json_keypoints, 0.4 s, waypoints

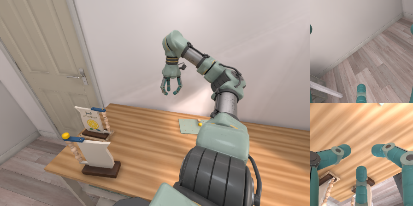R 324 -594 1077, 0 -1 -100, -66 75 -1, 36, tips 0 -26 146, 22 13 146, -22 13 146. L 379 487 1234, 97 4 -25, 6 -100 4, 142, tips 0 82 147, 71 -41 147, -71 -41 147. Base. Head -56 33. Camera 73 -74 1372, 47 -70 -54, -83 -56 0
{"right": {"points": [323.5, -592.0, 1197.4, 341.8, -614.7, 1077.7, 305.4, -572.7, 1077.1], "thumb": [0.0, -26.2, 146.4], "index": [22.5, 12.7, 146.2], "middle": [-22.0, 12.8, 146.3]}, "left": {"points": [262.7, 481.3, 1263.8, 383.3, 405.7, 1237.1, 374.2, 567.4, 1230.5], "thumb": [0.0, 82.0, 146.6], "index": [71.1, -41.0, 146.5], "middle": [-71.1, -41.0, 146.5]}, "base": [0.0, 0.0, 0.000], "head": [-0.978, 0.575]}

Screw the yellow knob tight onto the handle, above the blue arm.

{"right": {"points": [307.1, -607.0, 1060.1, 316.0, -634.1, 940.3, 297.0, -582.0, 939.9], "thumb": [0.0, -26.0, 146.1], "index": [22.2, 12.8, 146.2], "middle": [-21.7, 12.6, 145.9]}, "left": {"points": [262.8, 481.2, 1263.8, 383.4, 405.6, 1237.1, 374.3, 567.3, 1230.5]}, "base": [0.0, -0.1, 0.000]}
